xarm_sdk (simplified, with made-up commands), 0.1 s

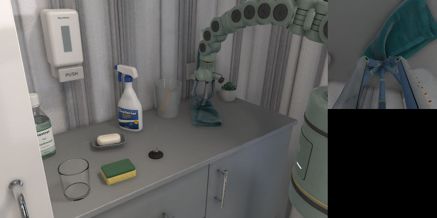R 491 -475 35, 10 -12 -99, 99 9 9, 2, tips 0 -5 191, 7 -2 191, 4 5 189, -5 7 191, -8 -2 191. Camera 354 778 535, 23 -89 -39, -97 -25 0
arm.set_servo_cartesian([491.0, -474.6, 35.3, 174.9, 7.6, 94.7])
arm.set_gripper_position(8)
arm.move_thumb(0.0, -5.5, 191.2)
arm.move_index(6.8, -2.2, 190.9)
arm.move_middle(3.9, 5.4, 189.1)
arm.move_ring(-5.3, 7.3, 190.7)
arm.move_little(-7.6, -2.5, 191.3)

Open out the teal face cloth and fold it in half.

arm.set_servo_cartesian([472.9, -481.5, 54.2, 176.1, 6.3, 97.3])
arm.set_gripper_position(320)
arm.move_thumb(0.0, 35.0, 166.4)
arm.move_index(-44.5, 14.6, 154.3)
arm.move_middle(-25.4, -34.6, 155.8)
arm.move_ring(25.4, -35.3, 155.8)
arm.move_little(43.3, 14.2, 154.5)
